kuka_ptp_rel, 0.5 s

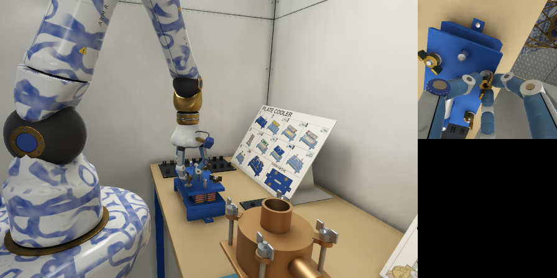R joints 31 17 50 133 -22 38 -119, 370 79 964, 0 0 -100, -90 44 0, 14, tips 0 -16 146, 11 7 146, -13 8 146. Torso joints 576. Base. Camera 53 -462 1232, 56 79 -25, 82 -57 2

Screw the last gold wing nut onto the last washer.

PTP_REL {A1 -1.17, A2 1.28, A3 -1.40, A4 0.85, A5 -2.02, A6 -2.10, A7 1.69}
GRIP(0.0)
